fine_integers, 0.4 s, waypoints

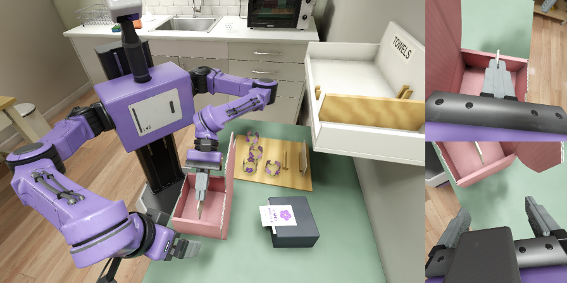R 615 -178 949, -9 42 -90, 87 47 14, 94. L 533 -64 912, 53 -55 -64, -72 -69 0, 2. Base. Camera 838 -204 1418, -62 39 -68, 58 82 -6
61503,-17847,94858,-14003,-24376,-4731,9400,53335,-6355,91219,23778,-10093,11046,171,0,0,0

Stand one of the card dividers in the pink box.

61509,-17838,94854,-14004,-24376,-4729,9400,53263,-6368,84789,23829,-10018,11063,0,1,0,0
